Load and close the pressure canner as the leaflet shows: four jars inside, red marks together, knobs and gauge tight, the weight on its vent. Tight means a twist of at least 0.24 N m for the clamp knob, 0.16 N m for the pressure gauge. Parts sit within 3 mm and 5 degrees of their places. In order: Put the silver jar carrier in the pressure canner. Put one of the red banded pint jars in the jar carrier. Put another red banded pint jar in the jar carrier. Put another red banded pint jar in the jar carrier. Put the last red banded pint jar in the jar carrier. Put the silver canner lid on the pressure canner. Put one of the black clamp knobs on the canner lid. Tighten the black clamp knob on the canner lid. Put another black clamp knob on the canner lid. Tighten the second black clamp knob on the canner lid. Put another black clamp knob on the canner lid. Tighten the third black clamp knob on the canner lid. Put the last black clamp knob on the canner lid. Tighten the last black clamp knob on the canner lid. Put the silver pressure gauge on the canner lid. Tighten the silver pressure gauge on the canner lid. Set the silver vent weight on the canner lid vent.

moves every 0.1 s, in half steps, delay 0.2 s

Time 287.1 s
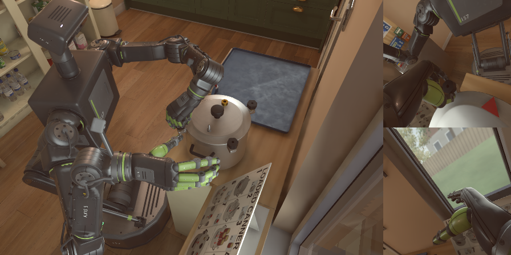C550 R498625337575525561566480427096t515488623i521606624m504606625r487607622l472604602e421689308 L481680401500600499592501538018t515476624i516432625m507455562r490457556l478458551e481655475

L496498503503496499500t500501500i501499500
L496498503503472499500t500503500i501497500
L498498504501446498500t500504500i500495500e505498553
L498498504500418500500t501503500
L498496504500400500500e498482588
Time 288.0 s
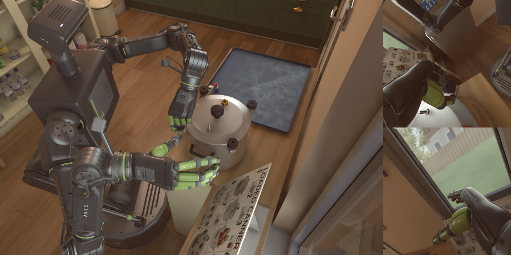C550 R498625337575525561566480427096t515488623i521606624m504606625r487607622l472604602e421689308 L481680402501600501539499592026t515482624i515426625m507456564r490458557l478459552e481651495

L499496502498408499500m500500505r500500504l500500503
L497494501497408501500m500501504r500500502l500500502
L497496501497406501500r500500502e472424464
L497496501500398500500
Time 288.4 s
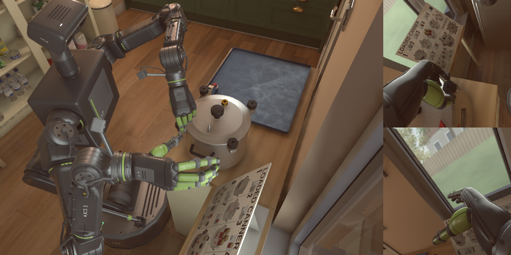C550 R498625337575525561566480427096t515488623i521606624m504606625r487607622l472604602e421689308 L481680401501600501469499595027t515482624i515424626m507456572r490459563l478460557e476636502

L497496501500392500500r500501501l501500501
L497496501500390500500r500501501e467444405
L497498501500388500500
L496500503502388501500r500500501l500501501e479488396
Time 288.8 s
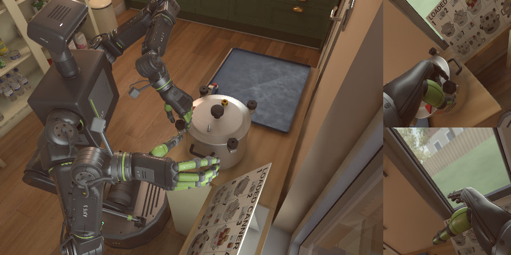C550 R498625337575525561566480427096t515488623i521606624m504606625r487607622l472604602e421689308 L481680402500600501412499548026t515482624i515424626m507457574r490459565l478460558e470620490

L495500504502398501500e496520407
L496500503502440501500
L498500504502478501500
hold
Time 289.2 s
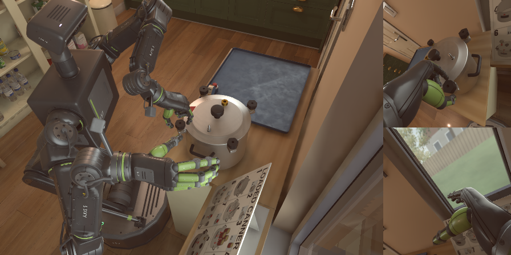C550 R498625336575525561566480427096t515488623i521606624m504606625r487607622l472604602e421689308 L481680402500600502405501470026t515482624i515424626m507457574r490460566l479461560e465617470

hold
L496500503t500494501i500508500
L499502502501502503500t500489501i500513500
L498502504t500489500i500512500
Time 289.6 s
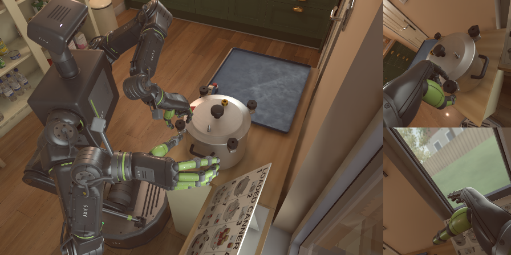C550 R498625337575525561566480427096t515488623i521606624m504606625r487607622l472604602e421689308 L481680402500600502408501461026t515482624i515424626m507457574r490460566l479461560e465618467

L498500504500506500500t500500499i500503499
L495502504500526500500t500494498i501509497m500500499r500500498l500499498
L496502503500554500500t500487496i502515495m500500497r500500497l501500497
L498500504499582502500t501485496i503517495l501500497
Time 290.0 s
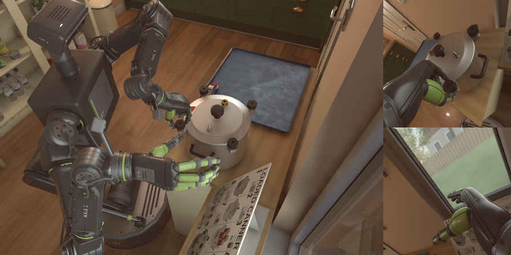C550 R498625337575525561566480427096t515488623i521606624m504606625r487607622l472604602e421689308 L481681402499600503407500463018t515476625i515430627m507457574r490460566l479461560e466618468

L498500504499600502500t500484496i503519495m500500497r500500497l501499497
L498500504499608502500m500500497r500500497l501500497e527538597
L496500503499610502500m500500497r500500497l500500498
L496500503497606501500m500500497r500500497l500500498
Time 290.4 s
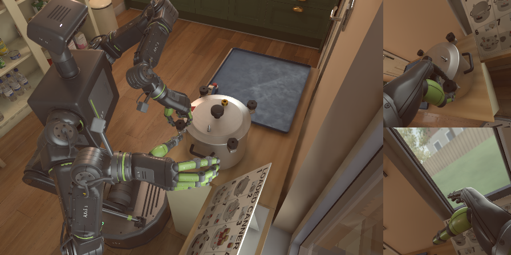C550 R498625337575525561566480427096t515488623i521606624m504606625r487607622l472604602e421689308 L481681402499600503402499518016t516475624i515431625m507457571r490460563l479461556e471622482

L496502503497600501500
L496502503499596502500m500500497r500499497l500499498e519564540
L496502503499594502500
L498502504499584502500
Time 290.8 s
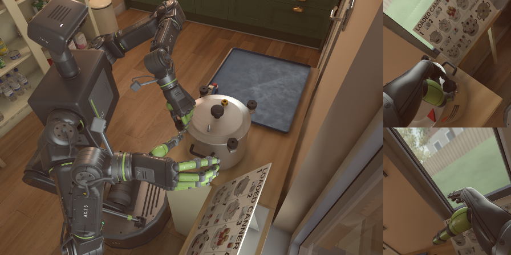C550 R498625337575525561566480427096t515488623i521606624m504606625r487607622l472604602e421689308 L481681402500600502443498582016t516475624i515431625m507457567r490460559l479460554e476634499

L498502504499560502500m500499498r499499499l500499499
L496504503501542503500
L495504504501534503500
L495502504502532501500m500499499r500499499l500499499
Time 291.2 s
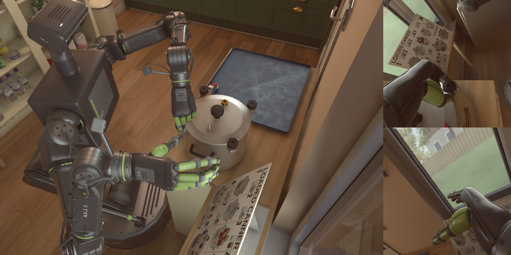C550 R498625337575525561566480427096t515488623i521606624m504606625r487607622l472604602e421689308 L481680402501600501499499600016t515475624i515431625m507457564r490459557l479459552e479646501

L495502504502532501500
L495504504501534503500
L495504504501550503500
L495504504502580501500
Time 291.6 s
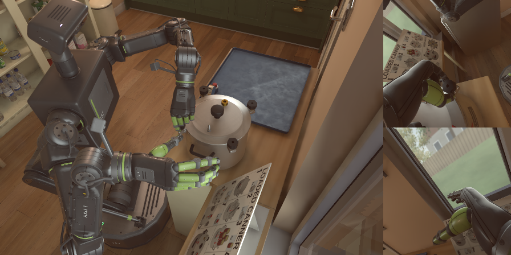C550 R498625337575525561566481427096t515488623i521606624m504606625r487607622l472604602e421689308 L481680402501600500523499597017t515475624i515431625m507455563r490458556l478458551e480650498

L496504503502604501500
L496502503504612502500
L494502503503586504500e492496414
L494502503501542503500
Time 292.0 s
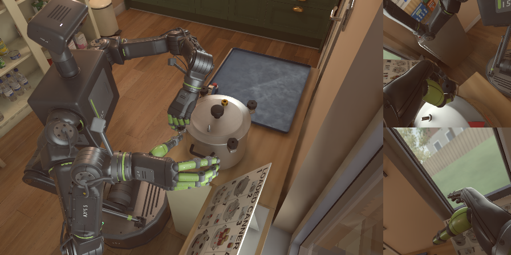C550 R498625337575525561566480427096t515488623i521606624m504606625r487607622l472604602e421689308 L481680402501600500571500571017t514475624i515431625m507455563r490458556l478458551e482656486

hold
hold
hold
Lt501491498i501508498
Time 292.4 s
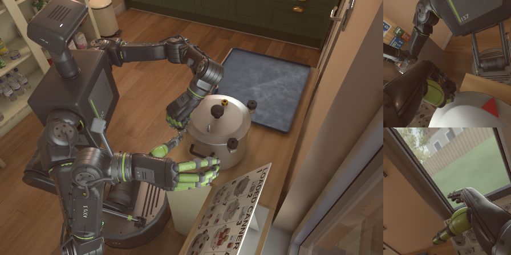C550 R498625337575525561566480427096t515488623i521606624m504606625r487607622l472604602e421689308 L481680401500600499592501538018t514476624i515432625m507455563r490458556l478458551e481655475

L498500504503494499500t501500500i500501500
L498500504501470498500t500502500i500498500
L498498504500442500500t500504500i500496500
L498498504500414500500t501505500i500493500m500501503r500501502l500501501
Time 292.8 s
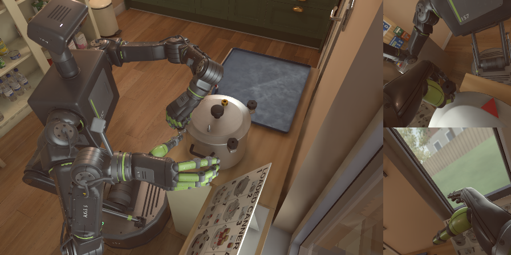C550 R498625337575525561566480427096t515488623i521606624m504606625r487607622l472604602e421689308 L481680401500600500592500540019t514477624i515432625m507455563r490458556l478458551e481655475

L499496502500398500500i500493500m500501507r500503503l501502505e498482588
L497494501498392499500t501502500i500496500m500502507r500501506l500501503
L497492501498394499500t501500500m499501507r500501504l501502505e483444568
L497494501497400501500i501501500m499500505r500500503l500500503e478428549
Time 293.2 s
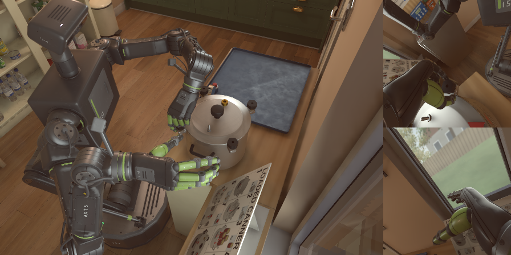C550 R498625337575525561566480427096t515488623i521606624m504606625r487607622l472604602e421689308 L481680402501600501555499584027t514482624i515425625m507456566r490459558l478459552e482654491

L497496501497406501500i500501500r500500502
L497496501497406501500i500501500r500500502l500500502
L497496501498408499500r500500502
L497496501500406500500m500500501r500500502
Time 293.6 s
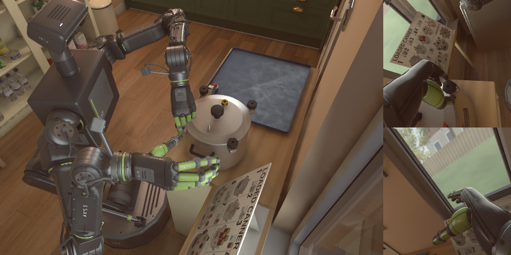C550 R498625337575525561566480427096t515488623i521606624m504606625r487607622l472604602e421689308 L481680402501600501482499598027t515482624i515424625m506457573r490460563l478460557e478641502

L497496501499398502500r500500502l501500501e474430438
L497496501498402499500
L499496502499440497500l500501501
L499498502500478500500
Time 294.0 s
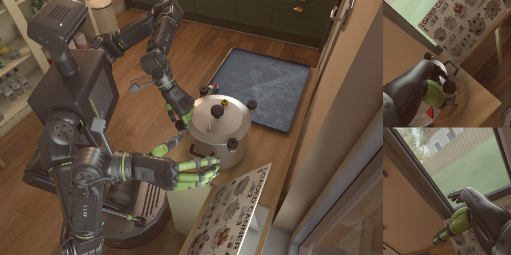C550 R498625337575525561566480427096t515488623i521606624m504606625r487607622l472604602e421689308 L481680402500600501422499562027t515482624i515424625m506457574r490460565l478460559e473626494

L500498504
hold
Lt500495500i500505500
L497500501l501500500
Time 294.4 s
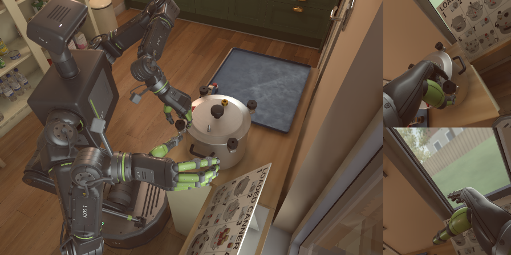C550 R498625337575525561566480427096t515488623i521606624m504606625r487607622l472604602e421689308 L481680402500600501408500539027t515482624i515424625m506457574r490460566l478461560e471622488

L497500501502502501500i500505500
L498502504t500497500i500505500
Lt500497500i500505500
L499500506t500496500i500501500
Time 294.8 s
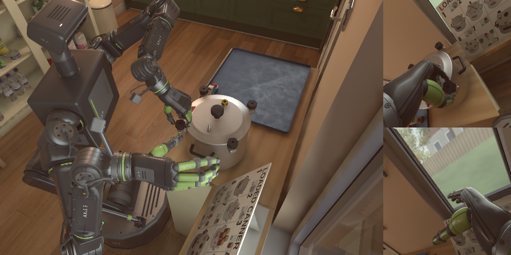C550 R498625337575525561566480427096t515488623i521606624m504606625r487607622l472604602e421689308 L481680402500600502408499540021t515478624i515428625m506457574r490460566l479461560e471622488

L497500505502506501500t500493499i501509498m500500499l500500499
L498502504502530501500t502480494i503523493m500500497r500500497l500500498
L501502503500554500500t503468488i505535486l501500497e514528542
L500502504500576500500t503466487i506535485m500500497r500500497
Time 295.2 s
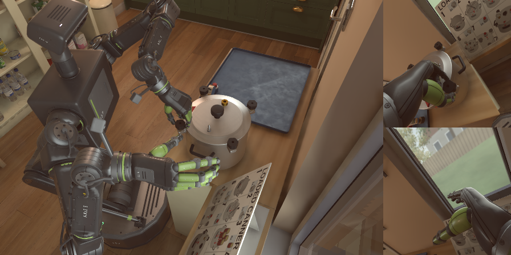C550 R498625337575525561566480427096t515488623i521606624m504606625r487607622l472604602e421689308 L481681402500600502409499542018t515476624i515429626m506457574r490460566l479461560e471622489

L498502504499590502500t502465486i505535485m500500497r500500497l501499497
L498502504499596502500m500500497r500500497
L498502504499596502500t501466487m500500497r500500497l500500498
L498502504499594502500m500500497r500500497l500500498
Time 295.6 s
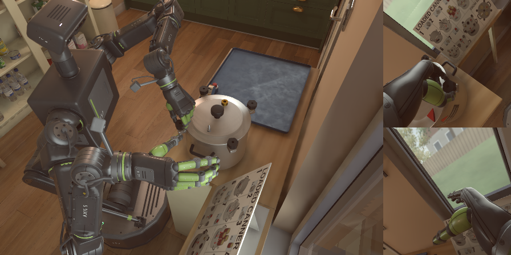C550 R498625337575525561566480427096t515488623i521606624m504606625r487607622l472604602e421689308 L481681402500600503442498582016t517474624i515431625m506457570r490460562l479461556e475631499

L496504503499594502500
L496504503499584502500m500500497r500499498l500499498
L496504503499566502500
L496502503500554500500
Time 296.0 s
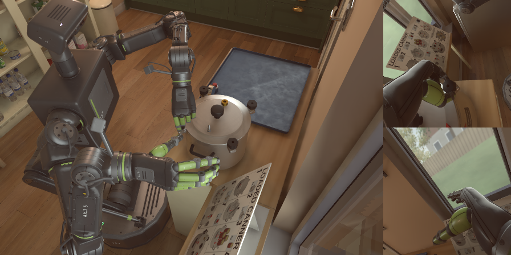C550 R498625337575525561566480427096t515488623i521606624m504606625r487607622l472604602e421689308 L481680402500600501509499600016t517474624i516431625m506457566r490460559l479460553e479646500

L495502502500548500500t499466487m500499498r500499499l500499499
L494504503502542501500
L494502503502534501500
L494502503502524501500t496467487i506536485m500499500r499499499l500499499
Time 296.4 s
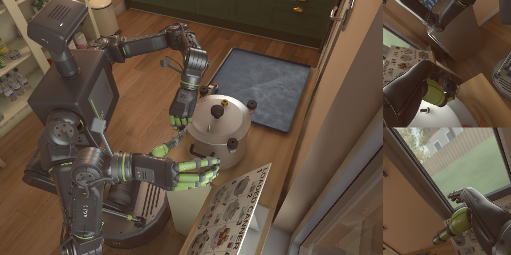C550 R498625337575525561566481427096t515488623i521606624m504606625r487607622l472604602e421689308 L481680401501600500549500587015t520474624i515431625m506456564r490459558l479459552e481653493

hold
hold
L494502503500504500500t494467486r500499499
L494504503500516500500
